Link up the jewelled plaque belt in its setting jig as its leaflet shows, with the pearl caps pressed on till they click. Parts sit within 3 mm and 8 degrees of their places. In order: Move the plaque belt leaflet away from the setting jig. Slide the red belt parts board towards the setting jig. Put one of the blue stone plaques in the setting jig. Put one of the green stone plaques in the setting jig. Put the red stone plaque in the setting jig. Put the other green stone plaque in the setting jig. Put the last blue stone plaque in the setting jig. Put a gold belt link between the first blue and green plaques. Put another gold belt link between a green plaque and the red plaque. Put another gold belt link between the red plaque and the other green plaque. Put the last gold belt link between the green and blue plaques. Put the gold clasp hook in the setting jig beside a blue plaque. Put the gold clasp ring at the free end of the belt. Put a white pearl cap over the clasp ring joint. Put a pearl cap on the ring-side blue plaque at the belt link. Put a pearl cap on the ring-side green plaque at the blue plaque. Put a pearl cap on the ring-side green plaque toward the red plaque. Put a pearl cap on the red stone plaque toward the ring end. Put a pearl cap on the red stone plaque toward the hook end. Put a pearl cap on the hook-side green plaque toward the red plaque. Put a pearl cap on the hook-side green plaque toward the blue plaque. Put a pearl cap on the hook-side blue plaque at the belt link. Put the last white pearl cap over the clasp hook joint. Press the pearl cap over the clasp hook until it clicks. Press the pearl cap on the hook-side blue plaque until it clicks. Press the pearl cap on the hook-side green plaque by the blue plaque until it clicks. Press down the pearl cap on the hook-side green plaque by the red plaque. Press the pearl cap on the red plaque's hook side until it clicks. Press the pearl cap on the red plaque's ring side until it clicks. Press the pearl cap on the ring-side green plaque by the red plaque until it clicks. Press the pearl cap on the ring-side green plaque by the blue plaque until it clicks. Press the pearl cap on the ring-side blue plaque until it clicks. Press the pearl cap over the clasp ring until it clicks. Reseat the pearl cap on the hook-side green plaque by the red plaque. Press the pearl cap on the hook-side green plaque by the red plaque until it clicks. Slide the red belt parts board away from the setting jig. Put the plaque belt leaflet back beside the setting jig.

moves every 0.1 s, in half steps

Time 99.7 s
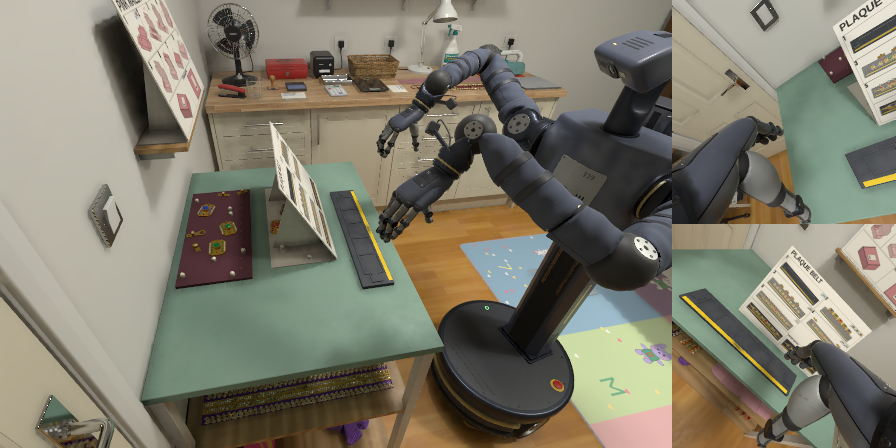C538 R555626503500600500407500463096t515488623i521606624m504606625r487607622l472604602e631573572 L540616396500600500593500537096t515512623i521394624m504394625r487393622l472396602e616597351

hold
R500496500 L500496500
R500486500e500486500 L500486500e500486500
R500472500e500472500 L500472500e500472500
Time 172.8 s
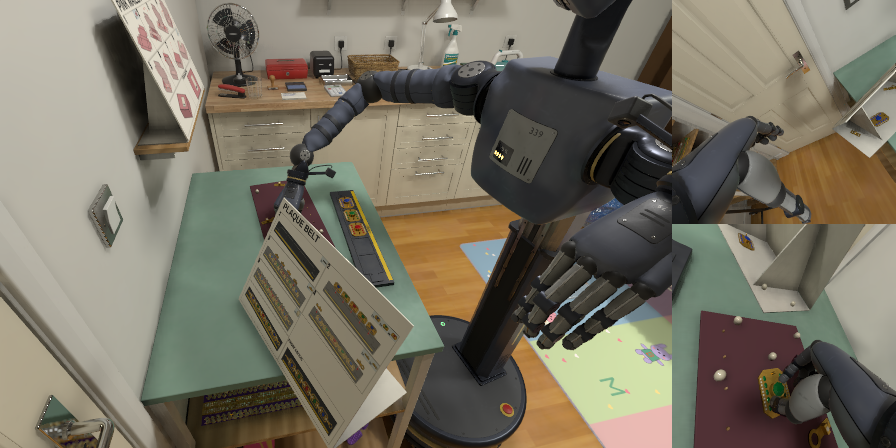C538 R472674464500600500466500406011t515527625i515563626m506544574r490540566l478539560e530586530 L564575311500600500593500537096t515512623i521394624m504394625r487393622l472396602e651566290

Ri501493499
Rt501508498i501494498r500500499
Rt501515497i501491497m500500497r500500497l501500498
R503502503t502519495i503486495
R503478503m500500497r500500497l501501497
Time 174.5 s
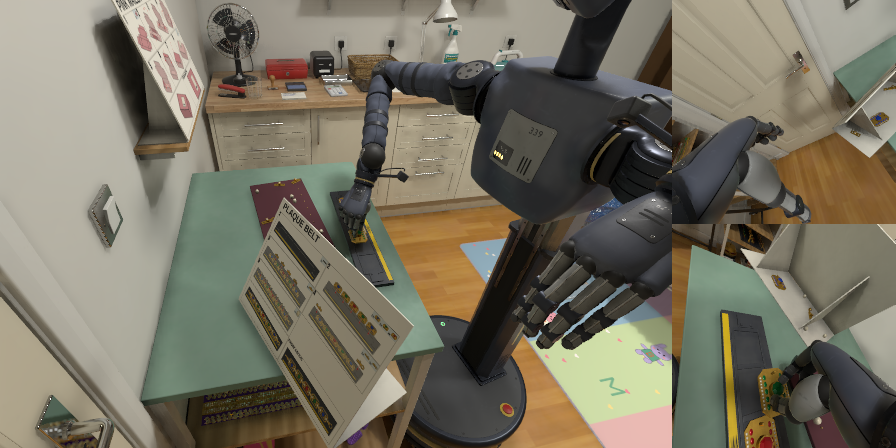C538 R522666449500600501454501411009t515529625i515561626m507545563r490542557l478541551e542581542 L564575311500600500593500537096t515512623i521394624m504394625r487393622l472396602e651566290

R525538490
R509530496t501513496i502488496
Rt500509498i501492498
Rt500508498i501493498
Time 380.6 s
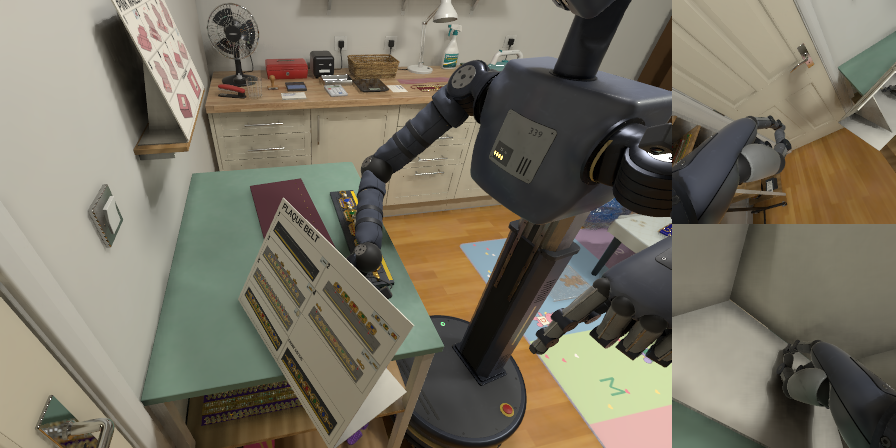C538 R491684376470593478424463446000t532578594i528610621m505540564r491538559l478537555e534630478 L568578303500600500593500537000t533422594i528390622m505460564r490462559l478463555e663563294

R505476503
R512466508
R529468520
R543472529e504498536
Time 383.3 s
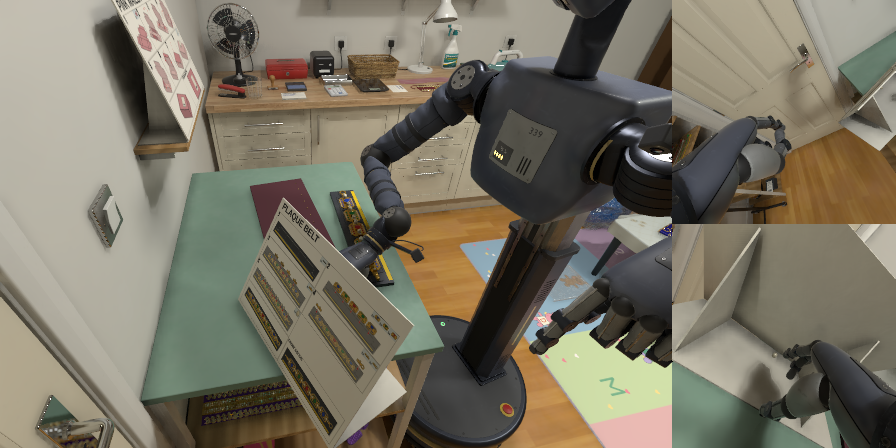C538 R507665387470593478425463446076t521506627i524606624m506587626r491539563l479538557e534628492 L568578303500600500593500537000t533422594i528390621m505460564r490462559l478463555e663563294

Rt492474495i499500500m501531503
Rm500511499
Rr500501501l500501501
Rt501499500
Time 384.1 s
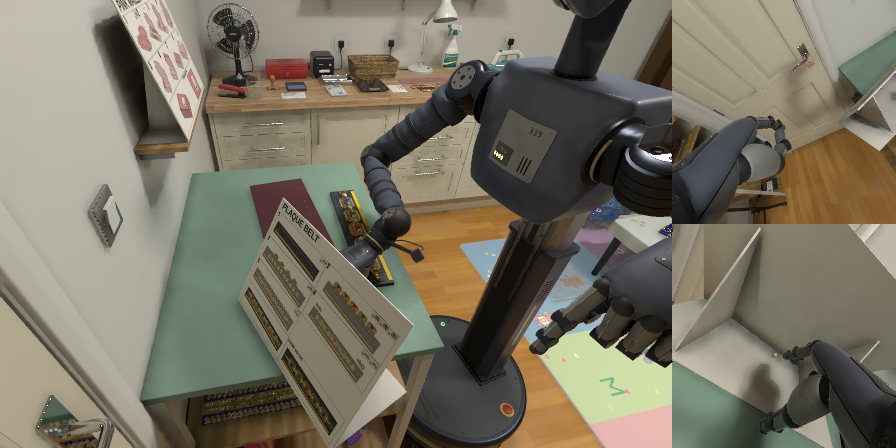C538 R507664387470593478425463446089t516501626i523604625m506606625r491540566l479539560e534628492 L568578303500600500593500537000t533422594i528390621m505460564r490462559l478463555e663563294

Rt501513502
Rt501513501
Rt501513500
Rt502513500
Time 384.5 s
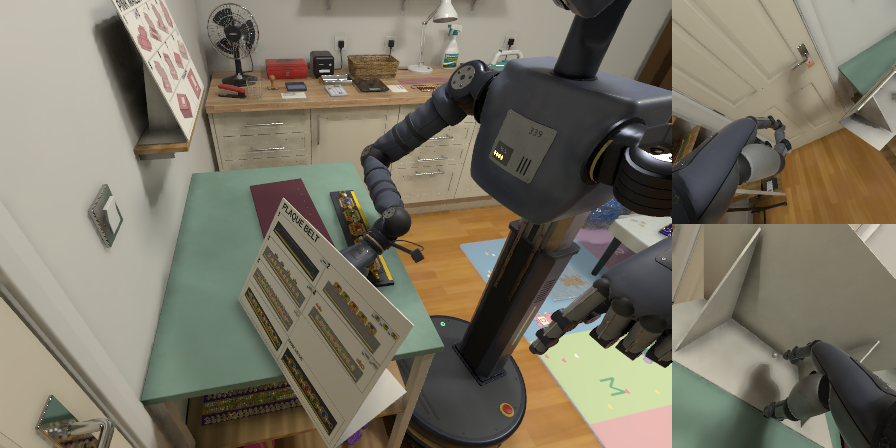C538 R507664387470593478425463446073t518518628i523604625m506606625r491540566l479539560e534628492 L568578303500600500593500537000t533422594i528390621m505460564r490462559l478463555e663563294

Rt502513499
Rt502513499
Rt502513498
Rt502513497
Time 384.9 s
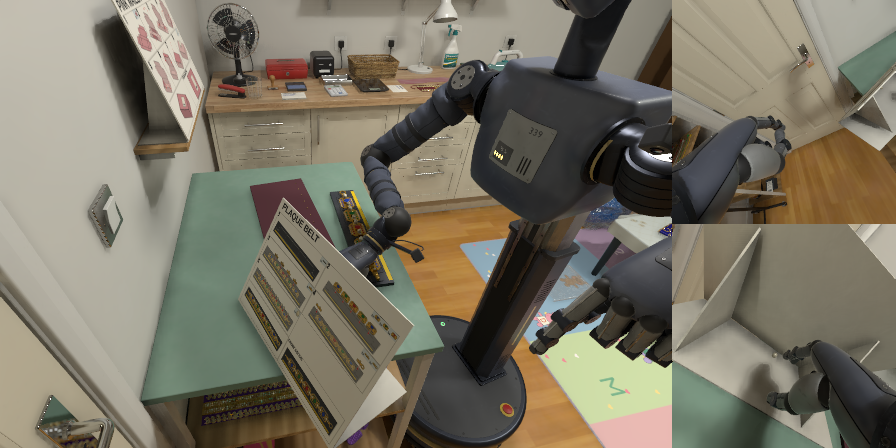C538 R507664387470593478425463446057t521533626i523604625m506606625r491540566l479539560e534628492 L568578303500600500593500537000t533422594i528390622m505460564r490462559l478463555e663563294

R500506498499502504500t502513497
R498514492496508509500t501513496
R497528486493512514500t501512496
R496538480489516517500t502512495e532532470
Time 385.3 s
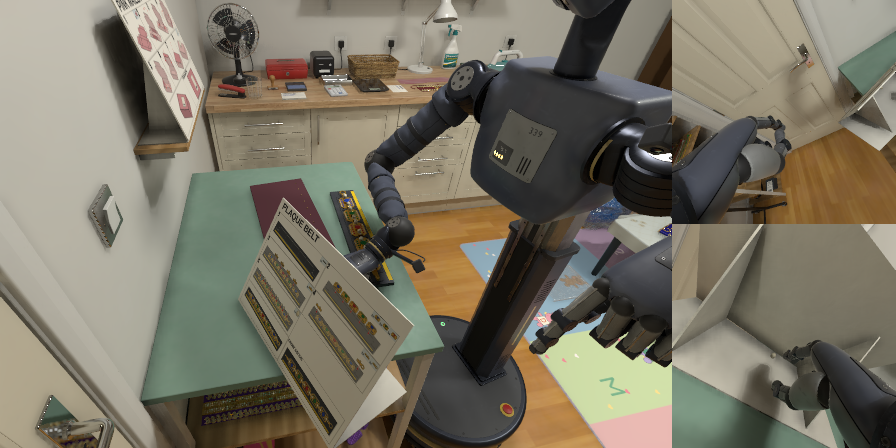C538 R506667385464590477424457451043t522547622i523604625m506606625r491540566l479539560e537631490 L568578303500600500593500537000t533422594i528390621m505460564r490462559l478463555e663563294

R496540480489516517500t502512495e532530468
R497530484491514514500t502511494e527524474
R498518492494508512500t502511494
R500508498t501511493
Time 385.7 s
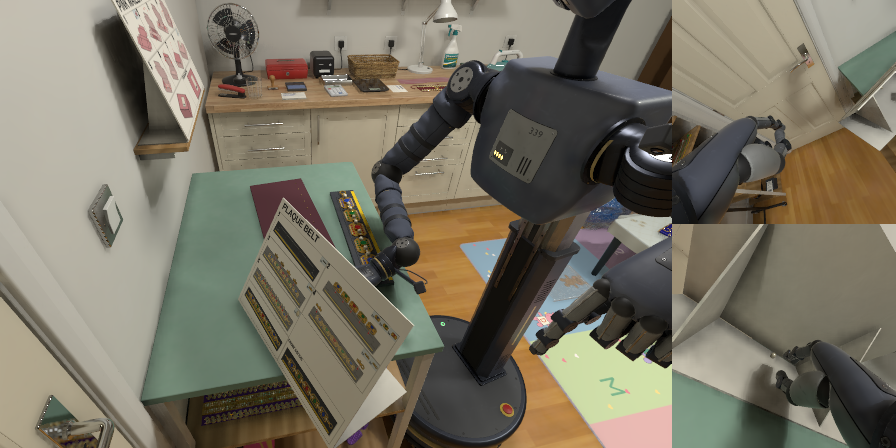C538 R505674382452584476425446461028t525562615i523604625m506606625r491540566l479539560e543636484 L568578302500600500593500537000t533422594i528390622m505460564r490462559l478463555e663563294

Rt501510493
Rt501510492
Rt502509492
R488504492t501507493
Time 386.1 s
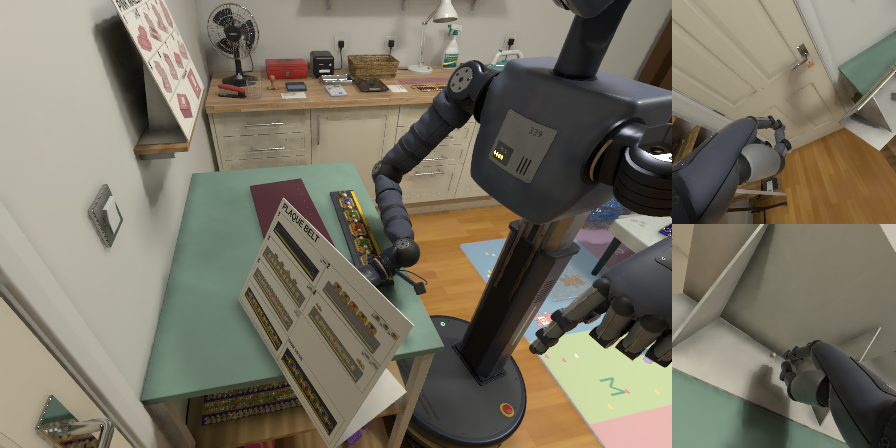C538 R505674382452584476425446461016t526574606i523604625m506606625r491540566l479539560e543637484 L568578303500600500593500537000t533422594i528390621m505460564r490462559l478463555e663563294

R467512479t501505494
R448520469t501504495
R439526464500502498500t501503495
R441522464t501503495e484490454
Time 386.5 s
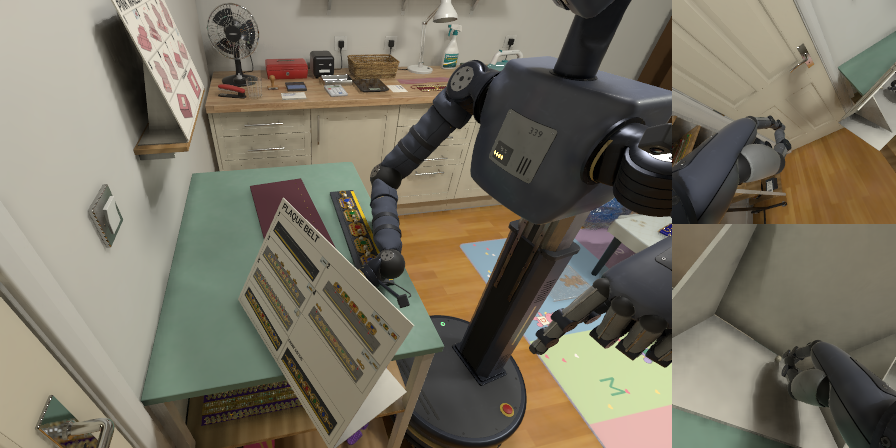C538 R494679375452585476425447462011t527579599i523604625m506606625r491540566l479539560e541636477 L568578303500600500593500537000t533422594i528390621m505460564r490462559l478463555e663563294

R452518470t500503495e483490461
R464512477t500503495e489492470
R472510484t500503494e495494477
R477508487t501503494e496494480
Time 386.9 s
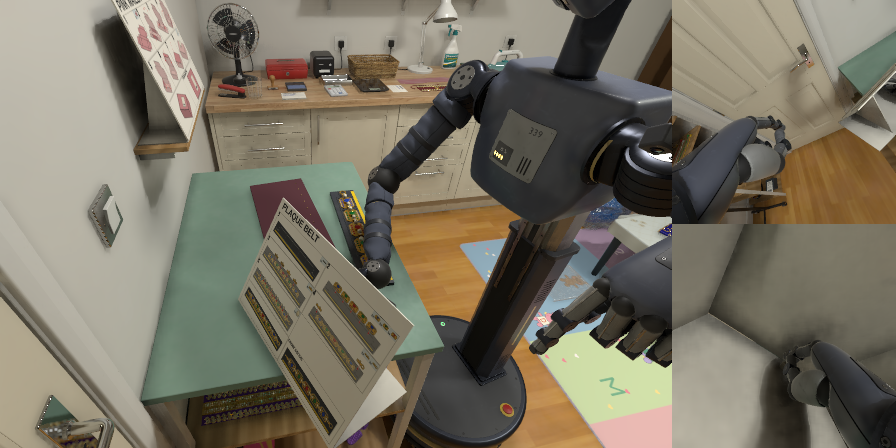C538 R486682370452585476425447462010t527581595i523605624m506606625r491540566l479539560e539634470 L568578303500600500593500537000t533422594i528390622m505460564r490462559l478463555e663563294

R480514492
R486516493
R493516497t500502496
R500512502
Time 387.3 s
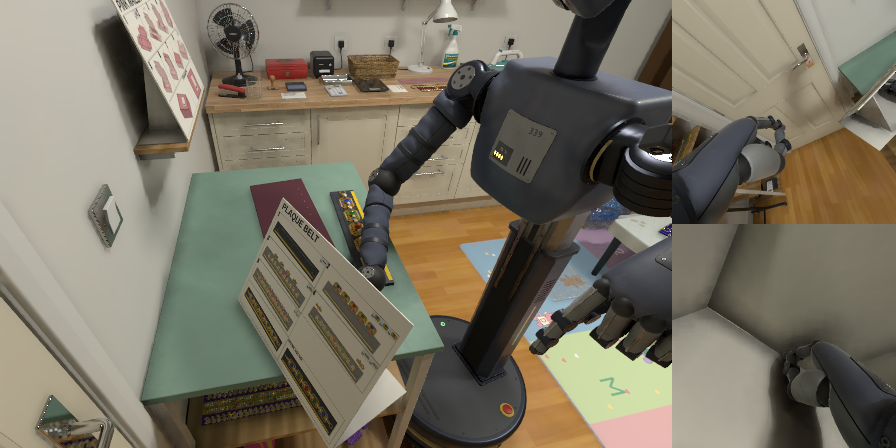C538 R484685369452585476425447462010t528581594i523605624m506606625r491540566l479539560e539634467 L568578303500600500593500537000t533422594i528390621m505460564r490462559l478463555e663563294

R508508507
R514502509
R517500513
R522500518
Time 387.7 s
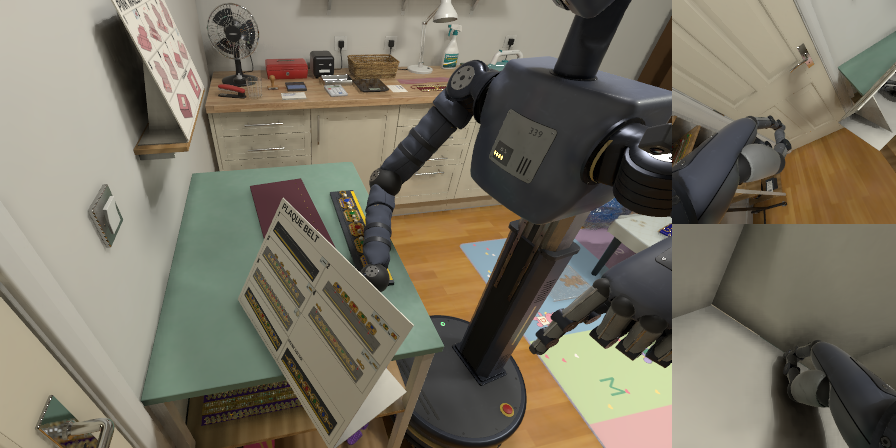C538 R486685371452584476425446462010t527581594i523605624m506606625r491540566l479539560e540635469 L568578303500600500593500537000t533422594i528390621m505460564r490462559l478463555e663563294

R528500523
R532500524
R534500525
R534500523e506504527
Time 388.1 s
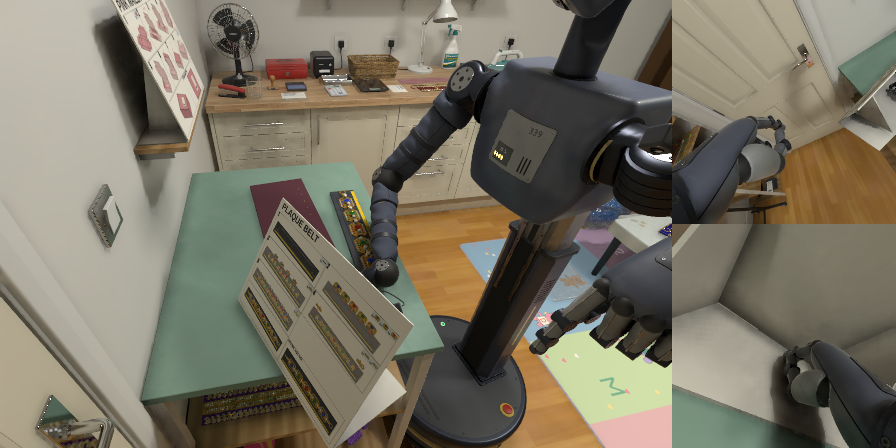C538 R494685376452584476425446462010t527581594i523605624m506606625r491540566l479539560e542637475 L568578303500600500593500537000t533422594i528390621m505460564r490462559l478463555e663563294

R534500523
R534500523
R534502525
R530502522
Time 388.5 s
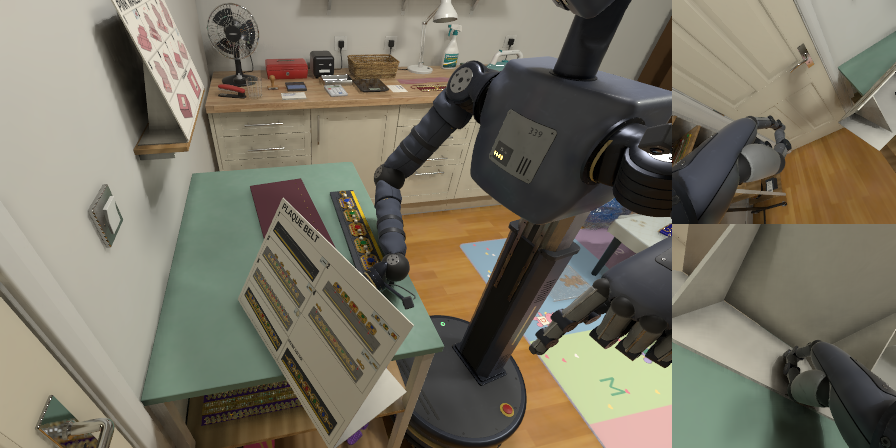C538 R501685381452584476425446462010t527581594i523605624m506606625r491540566l479539560e545638481 L568578303500600500593500537000t533422594i528390622m505460564r490462559l478463555e663563294

R523500520
R520500514
R514498509
R510490506
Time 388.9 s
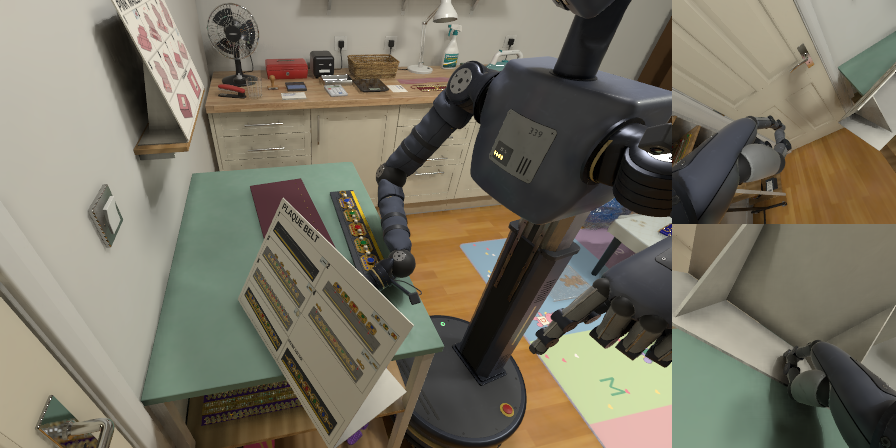C538 R505685384452584476425446462010t527581594i523605624m506606625r491540566l479539560e546639484 L568578303500600500593500537000t533422594i528390622m505460564r490462559l478463555e663563294

R502480502e491494506
R498470500502500498500e484490503
R500466500506500488500e482488504
R505464503510500479500e480486502
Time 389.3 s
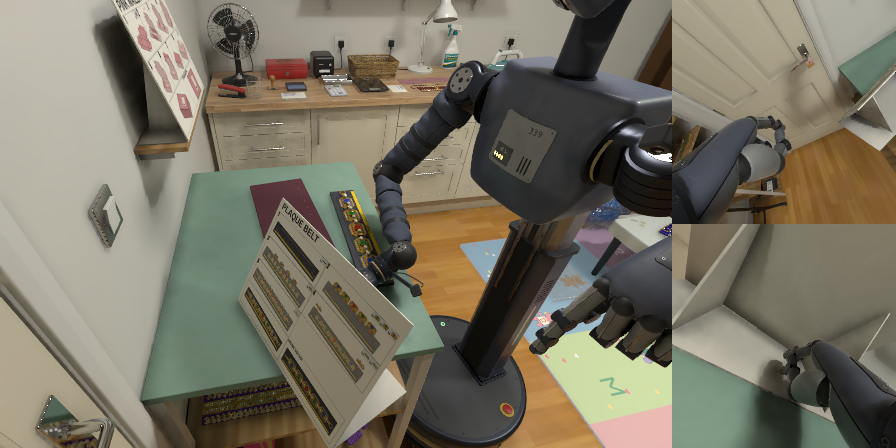C538 R505679384457588478422452460010t527581594i523605624m506606625r491540566l479539560e544637485 L568578303500600500593500537000t533422594i528390621m505460564r490462559l478463555e663563294

R509462504514500472500e475482499
R512462506517500467500e470480494
R513462505517500465500e469480489
R514462507517500465500
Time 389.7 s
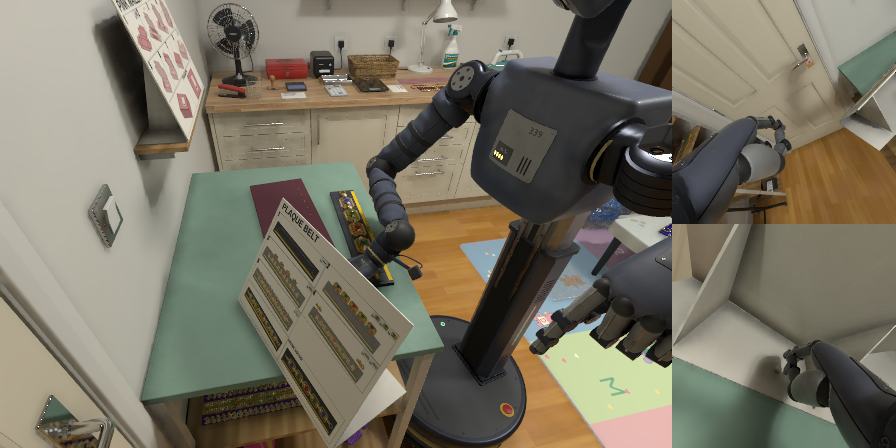C538 R508672386476596488414473457010t527581594i523605624m506607625r491540566l479539560e538633484 L569578303500600500593500537000t533422594i528390621m505460564r490462559l478463555e663563294

R512460506517500465500
R512466506516500470500
R509474504513500477500
R507482503509498484500
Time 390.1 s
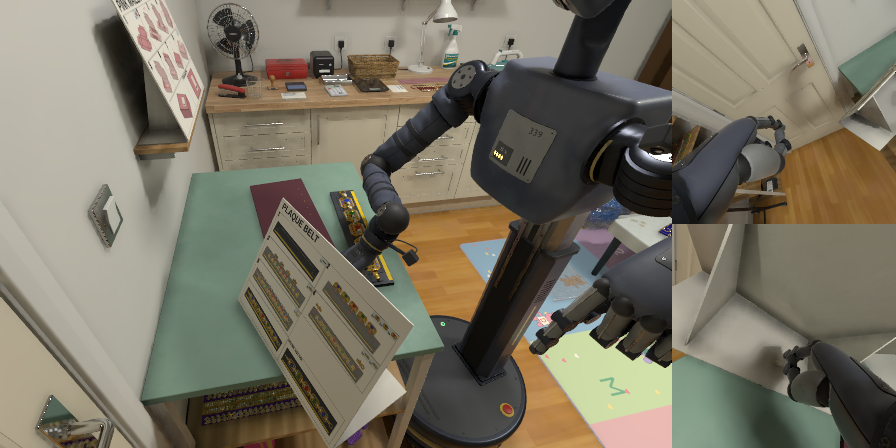C538 R512665387498600499411498455010t527581594i523605624m506607625r491540566l479539560e534630480 L568578303500600500593500537000t533422594i528390622m505460564r490462559l478463555e663563294

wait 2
R500500500
hold
Rt500501499m500499500
Rt499489512i498500500m499483499
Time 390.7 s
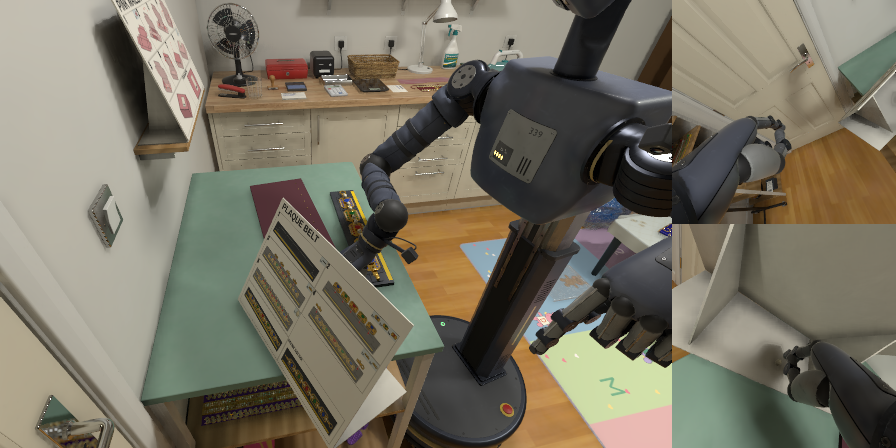C538 R512664388500600500411500454010t527580595i523605624m506606625r491540566l479539560e533629479 L568578303500600500593500537000t533422594i528390621m505460564r490462559l478463555e663563294

Rt494456530i495500499m499456487
Rt490426530i493500499m500443463
Rt490422516i494501499m501459455
Rt493447502m501481467
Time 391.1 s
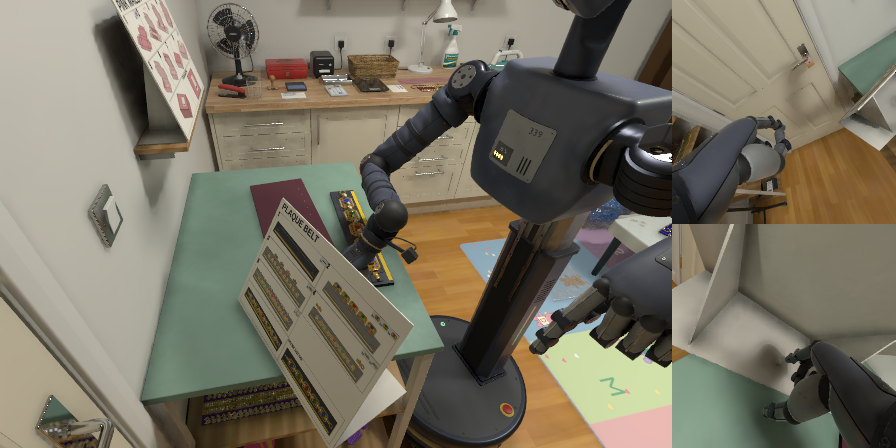C538 R512664388500600500411500454054t517505626i516602625m506546585r491540566l479539560e533629479 L568578303500600500593500537000t533422594i528390621m505460564r490462559l478463555e663563294

Rt497472496
Rm500498493
hold
Rt500506501i500495501
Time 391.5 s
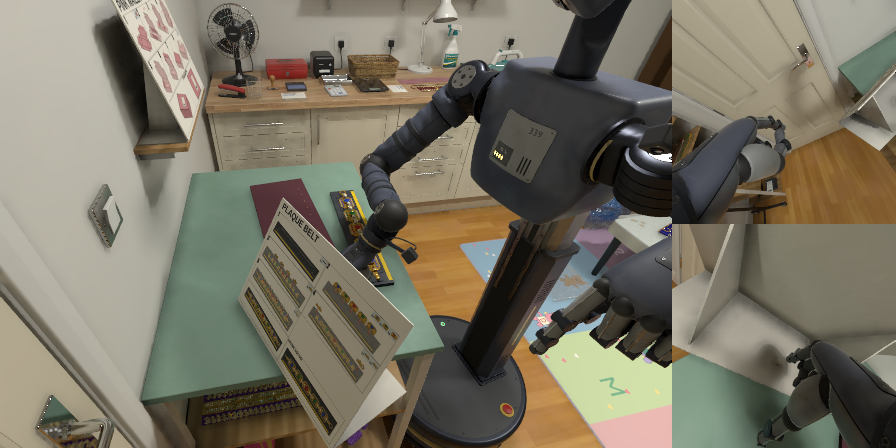C538 R512664388500600500411500454070t515488623i515603625m506544575r491540566l479539560e533629479 L568578303500600500593500537000t533422594i528390622m505460564r490462559l478463555e663563294

Rt500511501i500488501
Rt500513501i500489500
Rt500512500
Rt499512500i499492499
